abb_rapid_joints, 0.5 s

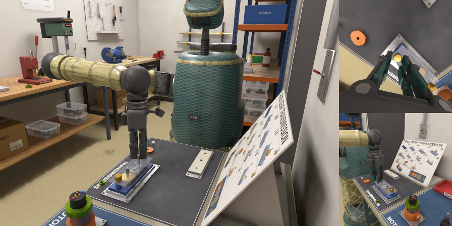R joints 108 40 84 118 104 89 -37, 618 -68 68, 1 0 -100, 91 41 1, 25. Torso joints 485. Camera 1208 270 429, -88 -35 -32, -37 93 1
MoveAbsJ [108.2,40.0,84.3,117.8,104.3,88.6,-37.0], vmax, fine, tool0;
g_MoveTo 25.4;
Set_torso [485.3];

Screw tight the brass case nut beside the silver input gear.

MoveAbsJ [108.3,40.0,84.0,117.9,104.4,88.4,-35.1], vmax, fine, tool0;
g_MoveTo 7.4;
